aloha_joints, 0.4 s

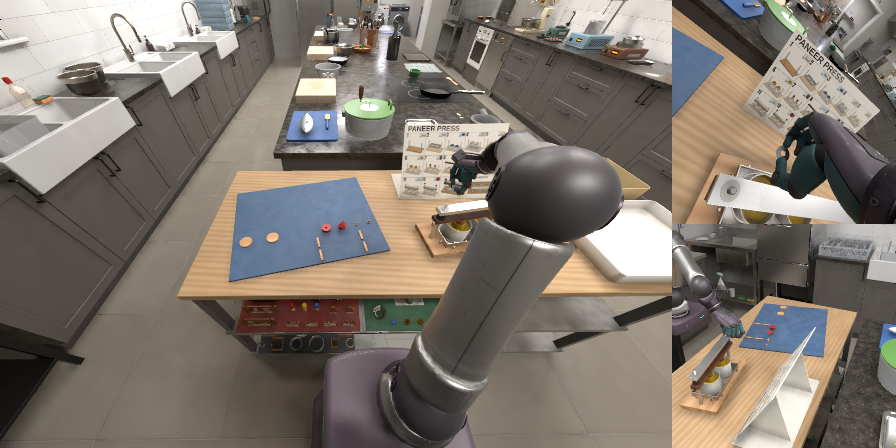R joints 26 26 -7 82 31 44 -47, 594 -234 1046, 0 0 -100, 100 -2 0, 8, tips 18 30 106, 18 62 108, 6 44 67, -10 42 59, -22 41 53. Torso joints 626. Base. Head 0 48. Camera 21 153 1510, 67 0 -74, 0 -100 0
[0.447, 0.450, -0.123, 1.425, 0.544, 0.760, -0.826, 0.09, 0.018, 0.030, 0.106, 0.018, 0.062, 0.108, 0.006, 0.044, 0.067, -0.010, 0.042, 0.059, -0.022, 0.041, 0.053, 0.626, 0.000, 0.000, 0.000, -0.002, 0.836]

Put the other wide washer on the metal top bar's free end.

[0.578, 0.570, -0.207, 1.142, 0.531, 0.915, -0.729, 0.05, 0.018, 0.031, 0.105, 0.019, 0.058, 0.106, 0.006, 0.044, 0.067, -0.010, 0.042, 0.059, -0.021, 0.041, 0.054, 0.626, 0.000, 0.000, 0.000, -0.003, 0.836]
